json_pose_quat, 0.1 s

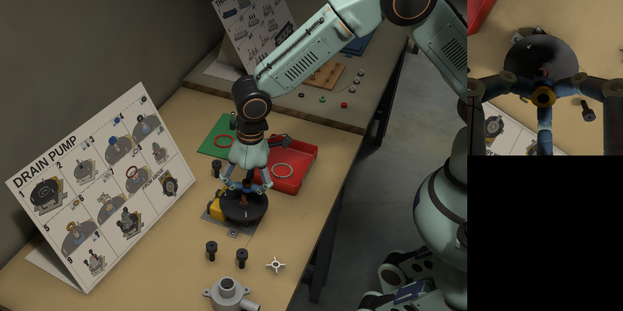R 393 334 111, 1 0 -100, -37 93 0, 25, tips 0 -22 133, 16 10 133, -18 10 133. Base. Camera -73 1094 976, 42 -63 -65, -83 -56 1
{"arm": {"position": [0.393, 0.334, 0.111], "rotation": [0.003, -0.190, 0.982, 0.000], "gripper": 0.025, "thumb": [0.000, -0.022, 0.133], "index": [0.016, 0.010, 0.133], "middle": [-0.018, 0.010, 0.133]}, "base": [0.000, 0.000, 0.000]}

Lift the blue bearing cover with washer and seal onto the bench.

{"arm": {"position": [0.365, 0.327, 0.115], "rotation": [0.002, -0.208, 0.978, -0.001], "gripper": 0.010, "thumb": [0.000, -0.015, 0.128], "index": [0.005, 0.003, 0.126], "middle": [-0.007, 0.005, 0.126]}}
